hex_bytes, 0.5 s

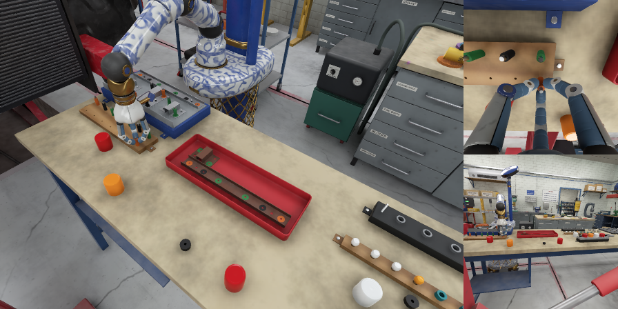R -287 602 655, 0 100 0, 40 0 -92, 10, tips 0 -12 148, 11 7 147, -12 7 147. Base. Camera 611, 3 71 70, 100 -5 0

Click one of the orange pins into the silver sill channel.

8197F5581800800800FFF80089F7AE76A7AB7968BE793794800800800
